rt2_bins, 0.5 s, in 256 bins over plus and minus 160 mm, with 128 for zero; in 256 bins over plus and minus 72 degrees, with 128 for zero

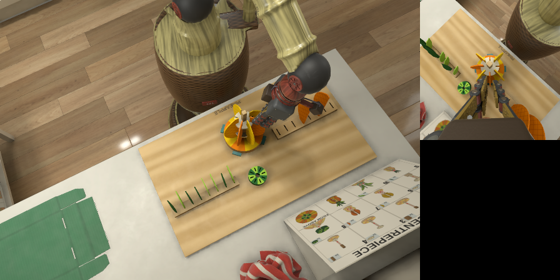R 431 151 190, -11 -25 -96, -91 42 0, 13. Camera 780 29 1028, -34 -4 -94, 12 99 -8

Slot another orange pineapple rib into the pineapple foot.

0 117 157 148 128 128 192 230
